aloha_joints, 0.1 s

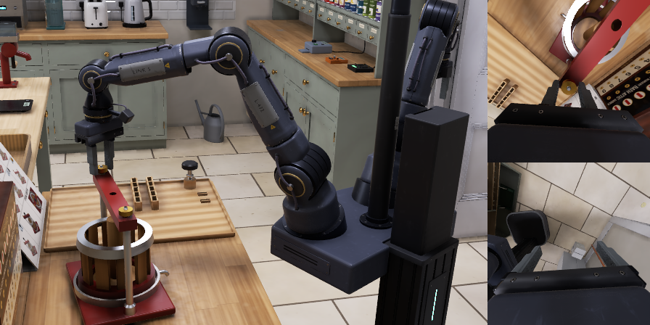R joints 51 -5 -13 90 -10 76 -63, 183 -567 1166, 0 0 -100, 0 -100 0, 110. L joints 15 21 -33 71 -3 77 146, 394 553 1134, 0 0 -100, -19 98 0, 38. Torso joints 589. Base. Camera -883 1291 1704, 68 -64 -36, -68 -73 3
[0.265, 0.362, -0.575, 1.232, -0.047, 1.348, 2.550, 0.34, 0.885, -0.080, -0.224, 1.575, -0.176, 1.332, -1.096, 1.00, 0.589, 0.000, 0.000, 0.000]

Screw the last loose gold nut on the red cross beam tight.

[0.268, 0.364, -0.573, 1.231, -0.047, 1.347, 2.541, 0.00, 0.885, -0.079, -0.224, 1.575, -0.176, 1.332, -1.096, 1.00, 0.589, 0.000, 0.000, 0.000]
